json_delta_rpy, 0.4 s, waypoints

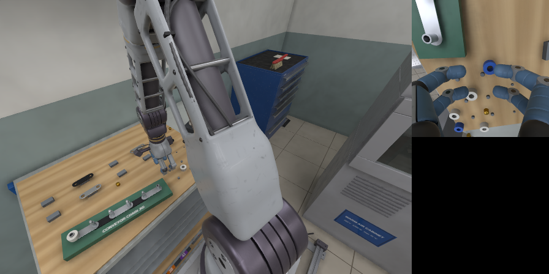R 674 -95 63, 0 0 -100, 98 -20 0, 38, tips 18 -27 131, 18 27 131, -18 27 130, -18 -27 130. Base. Camera 242 127 604, 51 -57 -65, -74 -67 0

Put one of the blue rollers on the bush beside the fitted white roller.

{"arm": {"position": {"x": 12.6, "y": -22.9, "z": -28.6}, "rotation": {"roll": -0.1, "pitch": 0.0, "yaw": -0.5}, "grip": 0.31, "thumb": {"thumb_x": 0.0, "thumb_y": -0.4, "thumb_z": 0.2}, "index": {"index_x": 0.0, "index_y": 0.5, "index_z": 0.3}, "middle": {"middle_x": 0.0, "middle_y": 0.8, "middle_z": 0.7}, "ring": {"ring_x": 0.0, "ring_y": -0.9, "ring_z": 0.7}}, "base": {"forward": 0.0, "left": 1.0, "turn_left": 0.0}}
